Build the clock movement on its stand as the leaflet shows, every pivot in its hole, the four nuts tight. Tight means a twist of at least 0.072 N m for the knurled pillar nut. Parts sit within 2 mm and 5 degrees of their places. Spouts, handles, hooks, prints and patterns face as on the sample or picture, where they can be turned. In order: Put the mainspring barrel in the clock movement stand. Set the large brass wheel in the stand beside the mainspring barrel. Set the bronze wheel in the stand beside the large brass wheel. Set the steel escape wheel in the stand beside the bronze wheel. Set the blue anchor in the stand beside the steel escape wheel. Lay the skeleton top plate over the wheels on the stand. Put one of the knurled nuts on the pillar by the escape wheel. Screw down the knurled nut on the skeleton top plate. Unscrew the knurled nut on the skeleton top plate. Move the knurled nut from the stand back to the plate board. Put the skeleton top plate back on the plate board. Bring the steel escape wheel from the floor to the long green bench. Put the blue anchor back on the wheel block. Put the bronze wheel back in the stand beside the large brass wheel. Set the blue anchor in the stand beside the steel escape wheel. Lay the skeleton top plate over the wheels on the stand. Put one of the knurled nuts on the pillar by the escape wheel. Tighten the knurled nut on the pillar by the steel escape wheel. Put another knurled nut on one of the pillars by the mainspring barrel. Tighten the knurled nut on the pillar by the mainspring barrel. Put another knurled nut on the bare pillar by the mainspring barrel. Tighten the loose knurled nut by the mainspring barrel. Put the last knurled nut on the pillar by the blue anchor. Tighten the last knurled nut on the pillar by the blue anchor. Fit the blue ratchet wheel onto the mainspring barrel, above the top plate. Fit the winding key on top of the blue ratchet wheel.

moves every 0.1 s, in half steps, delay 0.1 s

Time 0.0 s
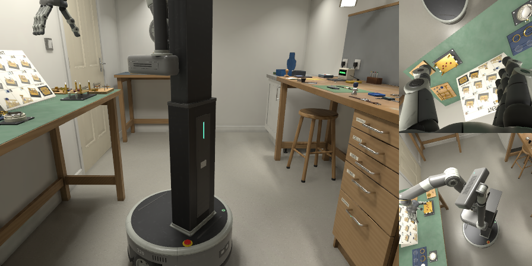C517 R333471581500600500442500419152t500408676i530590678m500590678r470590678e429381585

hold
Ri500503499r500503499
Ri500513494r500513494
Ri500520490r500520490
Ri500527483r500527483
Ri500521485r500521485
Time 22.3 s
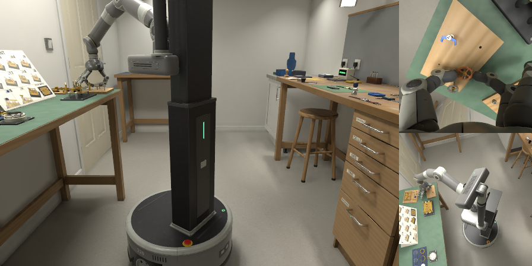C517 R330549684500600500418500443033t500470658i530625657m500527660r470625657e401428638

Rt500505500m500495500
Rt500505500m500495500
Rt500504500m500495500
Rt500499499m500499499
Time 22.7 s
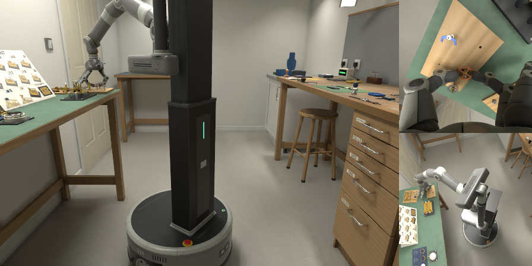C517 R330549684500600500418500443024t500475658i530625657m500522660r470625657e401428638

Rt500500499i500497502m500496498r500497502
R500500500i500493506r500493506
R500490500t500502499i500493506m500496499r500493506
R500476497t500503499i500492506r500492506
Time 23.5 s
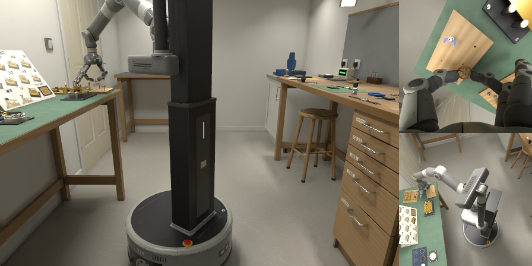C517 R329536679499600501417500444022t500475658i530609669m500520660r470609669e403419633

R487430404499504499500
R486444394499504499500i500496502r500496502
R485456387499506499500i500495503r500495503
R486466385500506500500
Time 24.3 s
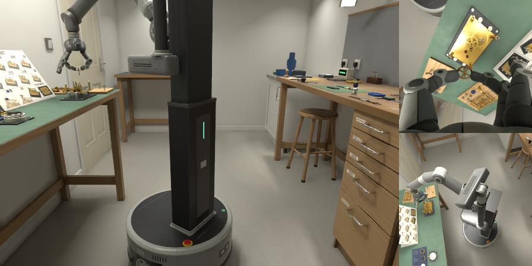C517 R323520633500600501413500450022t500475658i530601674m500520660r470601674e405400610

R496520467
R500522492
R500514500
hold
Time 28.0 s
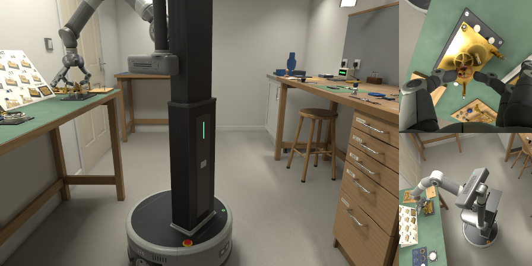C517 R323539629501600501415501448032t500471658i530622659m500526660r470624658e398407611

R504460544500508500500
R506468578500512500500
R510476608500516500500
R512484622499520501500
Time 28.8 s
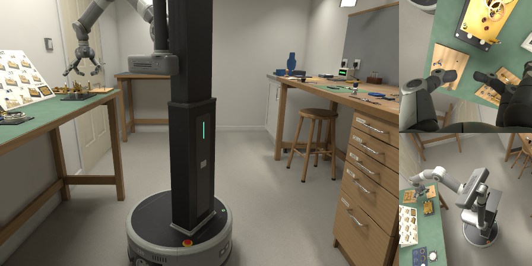C517 R327530670500600500405500469032t500471658i530624657m500526660r470625657e402416628

R511524618501518501500
R508532598501516501500
R506538569501512501500
R504534535
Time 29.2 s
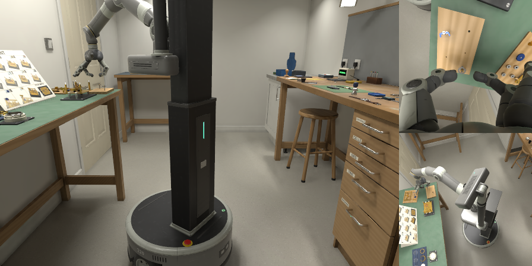C517 R329535694500600499402500481032t500471658i530624657m500526660r470625657e400429638

R500526511
R497514500
R499504499501500501500
R501500499
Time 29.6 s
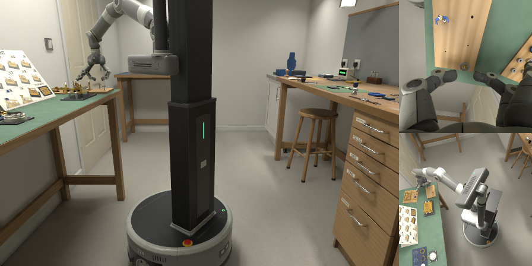C517 R329540697499600500401499483032t500471658i530624657m500526660r470625657e400432639

hold
R500502500t500504500m500497500
R500512500t500502499i500499501m500497499r500499501
R501520499t500503500i500501500m500497500r500500499
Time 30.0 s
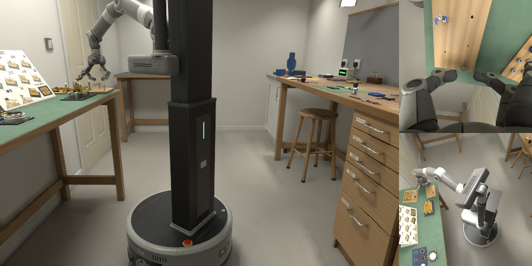C517 R329541697499600500401499483029t500472658i530624657m500525660r470625657e400432639

R501524499t500501500i500499501m500498500r500499501
R500524500t500502499i500494505m500496498r500494505
R500522500t500499500i500499500m500499500r500501500
R500516500t500502499i500502498m500497499r500498502
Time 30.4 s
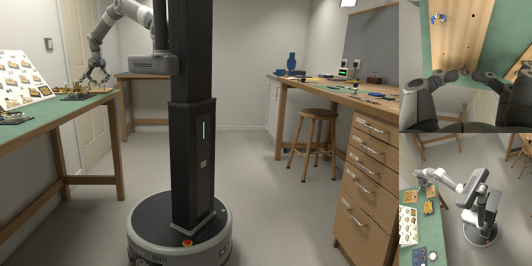C517 R329546697499600500401499483024t500474657i530618662m500522659r470622660e399435640

R500508500t500500501i500507494m500500501r500503497
Rt500501501i500505496m500502501
Ri500505496
Ri500504497
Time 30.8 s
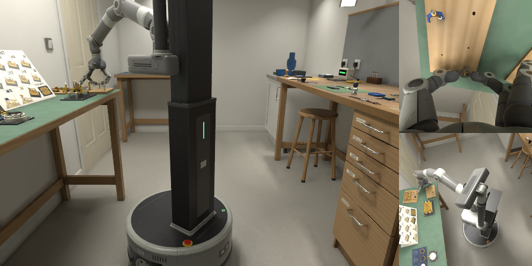C517 R329548697499600500401499483024t500474658i530622660m500522660r470624658e399435640

Rt500505500m500496501
Rt500506500
Rm500495500
Rt500504500m500494500
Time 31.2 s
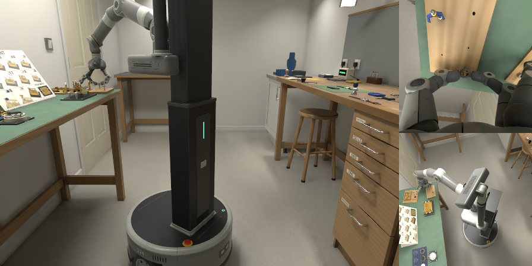C517 R329547697499600500401499483017t500479658i530624657m500520661r470624657e399435640

Rt500499500m500498499
Rt500500499i500495504m500496498r500496504
R500502500t500500498i500493506m500498498r500494505
R500490500t500502499i500492506m500497499r500493506
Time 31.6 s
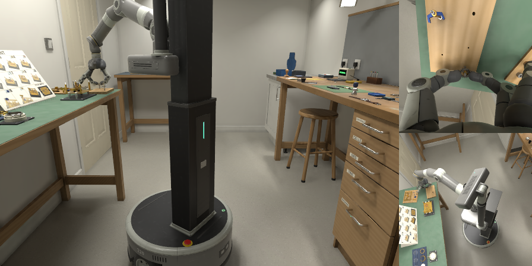C517 R329547697499600500401499483014t500479658i530622659m500517659r470623658e399435640

R500476497i500492506r500492506
R500458480i500492506r500492506
R498446458500502500500t500503499i500493505r500492506
R496438426500504500500i500493505m500497499r500492505
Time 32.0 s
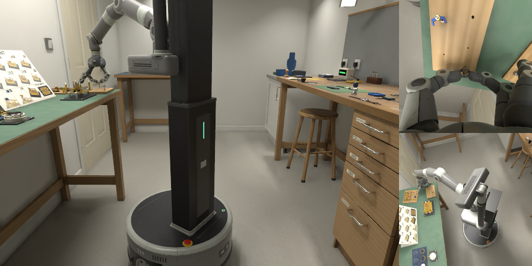C517 R329541694499600500401499483013t500480658i530612666m500516660r470613666e400428637

R495440402499504499500i500494503
R493444390500504497500
R495450383500504497500t500502499i500498501r500498501
R495456380499504499500
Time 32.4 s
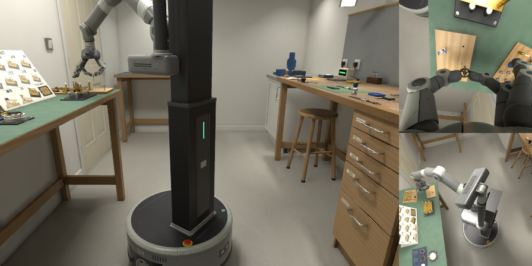C517 R328528672499600501401499486013t500480658i530605670m500516660r470606670e403411623

R493460378499506499500
R492468382
R493476390499504499500
R496490409
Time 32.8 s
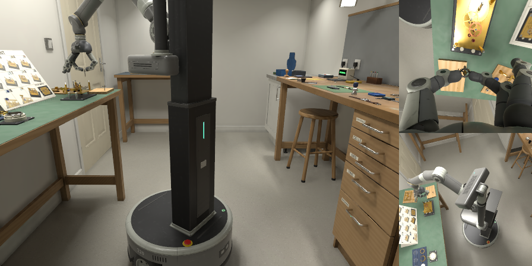C517 R326520645499600501401499490013t500480658i530605671m500516660r470606671e405400610

R497502436499502499500
R498514466
R500520489
R500514500
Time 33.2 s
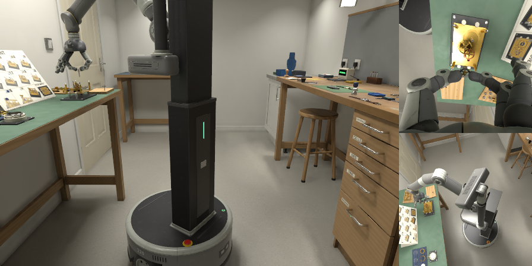C517 R326521633500600501400500491013t500480658i530605671m500516660r470605671e405399606

hold
hold
hold
R501518501499498499500
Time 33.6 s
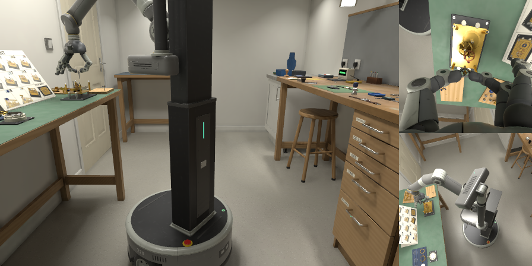C517 R326522634500600500400500491013t500480658i530605671m500516660r470605671e404399607

R503536503499496499500
R503548503
R503548500
R501538499
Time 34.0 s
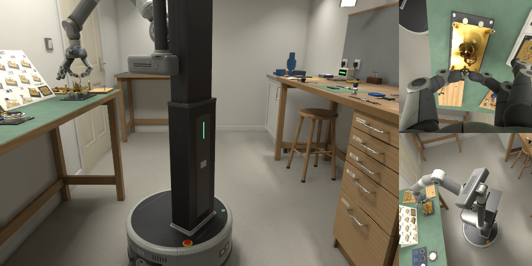C517 R326532634501600500401501490013t500480658i530605671m500516660r470605671e401403609

R500524500
R499518499
R499516496
R499514499
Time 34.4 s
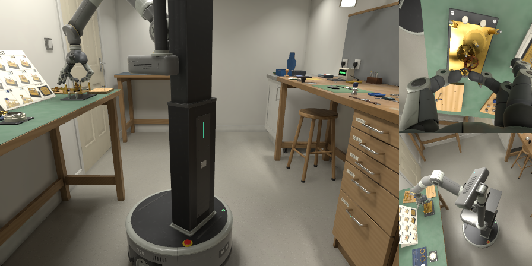C517 R326537634501600500401501490013t500480658i530605671m500516660r470605671e399406610

R500514500
R500512500
R500508500
hold
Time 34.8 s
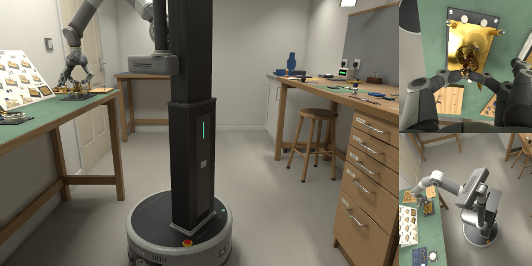C517 R326539633501600500401501490013t500480658i530605671m500516660r470605671e398407610

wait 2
Rt500501499m500498499
Rt500499500m500499500
Rt500498500m500502500
Rt500497500m500503500
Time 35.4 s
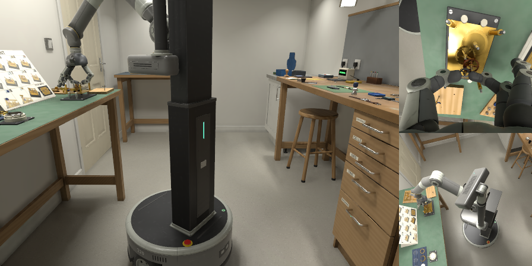C517 R326539634501600500401501490013t500479658i530605671m500516660r470605671e398407610

Rt500496500m500505500
Rt500497500i500506496m500504500r500506496
Ri500512492m500503500r500512492
Ri500513491r500514490
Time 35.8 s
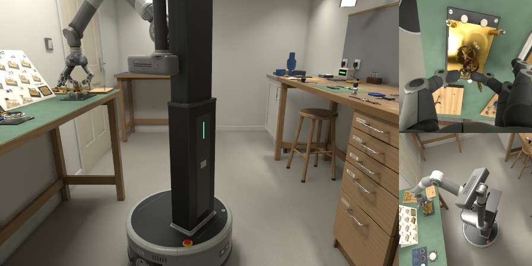C517 R326539634501600500401501490022t500476658i530611667m500521660r470611667e398407610

R500494500i500511492r500511492
R500482500i500508494r500508494
R504470507500498500500i500506495r500505496
R511462520501496501500
